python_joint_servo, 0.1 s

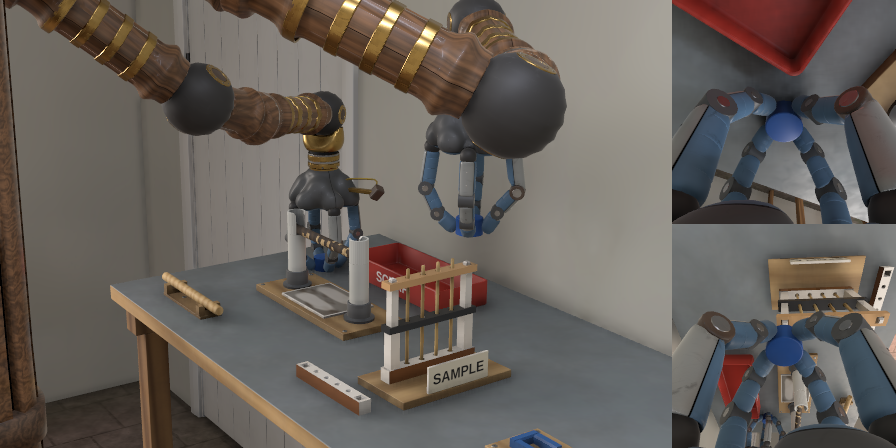R joints 63 64 -93 114 65 -98 -74, 601 -294 228, 0 0 -100, -54 84 0, 32, tips 0 -24 178, 25 0 178, 0 27 178, -26 0 178. L joints -36 50 76 61 -48 -81 42, 774 195 18, 0 0 -100, -42 -91 0, 33, tips 0 26 178, 25 0 179, 1 -27 179, -27 -2 179. Torso joints 515. Base. Camera -627 -1276 676, 67 69 -28, 72 -70 0
right.servo_j([1.098, 1.115, -1.614, 1.982, 1.130, -1.711, -1.285])
right.gripper.move(0.032)
right.move_thumb(0.000, -0.024, 0.178)
right.move_index(0.025, 0.000, 0.178)
right.move_middle(0.000, 0.027, 0.178)
right.move_ring(-0.026, 0.000, 0.178)
left.servo_j([-0.631, 0.869, 1.322, 1.069, -0.840, -1.422, 0.732])
left.gripper.move(0.033)
left.move_thumb(0.000, 0.026, 0.178)
left.move_index(0.025, 0.000, 0.179)
left.move_middle(0.001, -0.027, 0.179)
left.move_ring(-0.027, -0.002, 0.179)
torso.move(0.515)
base.move(0.000, 0.000, 0.000)

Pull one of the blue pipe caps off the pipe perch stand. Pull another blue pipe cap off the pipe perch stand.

right.servo_j([1.099, 1.115, -1.615, 1.983, 1.130, -1.712, -1.284])
right.gripper.move(0.017)
right.move_thumb(0.000, 0.003, 0.162)
right.move_index(-0.012, 0.000, 0.153)
right.move_middle(-0.001, -0.012, 0.152)
right.move_ring(0.012, -0.001, 0.153)
left.servo_j([-0.628, 0.869, 1.323, 1.064, -0.841, -1.420, 0.733])
left.gripper.move(0.034)
left.move_thumb(0.000, 0.027, 0.178)
left.move_index(0.027, 0.000, 0.179)
left.move_middle(0.002, -0.028, 0.179)
left.move_ring(-0.026, -0.003, 0.179)
